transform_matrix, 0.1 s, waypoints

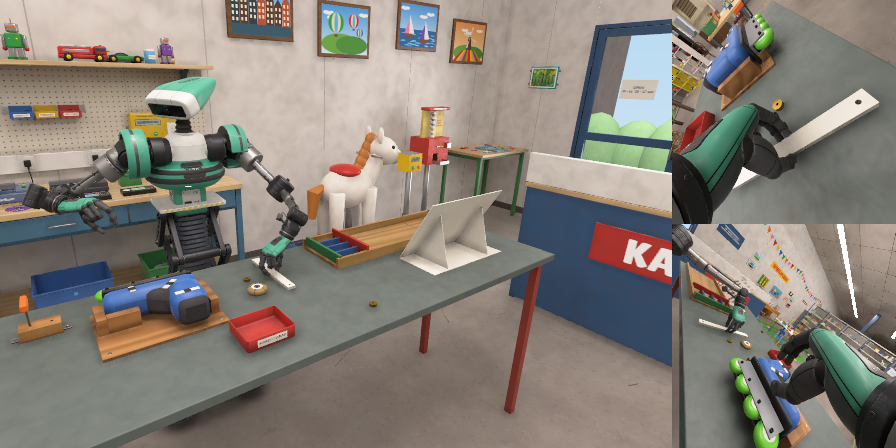R 401 -370 242, 35 47 -81, 47 66 59, 33, tips 15 23 124, 24 71 125, 6 71 125, -10 40 66, -21 39 60. L 549 126 21, 0 0 -100, -4 100 0, 25, tips 15 -27 124, 23 -67 125, 6 -67 125, -10 -41 63, -21 -40 57. Base. Camera 1839 -482 697, -78 54 -33, 56 83 2
right matrix: -0.810 0.471 0.348 0.401 0.586 0.659 0.472 -0.370 -0.007 0.586 -0.810 0.242; gripper: 0.033; thumb: 0.015 0.023 0.124; index: 0.024 0.071 0.125; middle: 0.006 0.071 0.125; ring: -0.010 0.040 0.066; little: -0.021 0.039 0.060
left matrix: -0.999 -0.043 -0.004 0.549 -0.043 0.999 0.000 0.126 0.004 0.000 -1.000 0.021; gripper: 0.025; thumb: 0.015 -0.027 0.124; index: 0.023 -0.067 0.125; middle: 0.006 -0.067 0.125; ring: -0.010 -0.041 0.063; little: -0.021 -0.040 0.057
base: 0.000 0.000 0.000

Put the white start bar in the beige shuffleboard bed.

right matrix: -0.813 0.466 0.348 0.401 0.582 0.665 0.469 -0.369 -0.013 0.584 -0.812 0.242; gripper: 0.034; middle: 0.007 0.071 0.125; ring: -0.010 0.041 0.065; little: -0.021 0.039 0.059
left matrix: -0.999 -0.049 -0.004 0.537 -0.049 0.999 0.000 0.116 0.003 0.001 -1.000 0.059; gripper: 0.011; thumb: 0.016 -0.041 0.120; index: 0.022 -0.060 0.123; middle: 0.006 -0.061 0.123; ring: -0.010 -0.041 0.060; little: -0.020 -0.040 0.055
base: 0.000 0.000 0.001
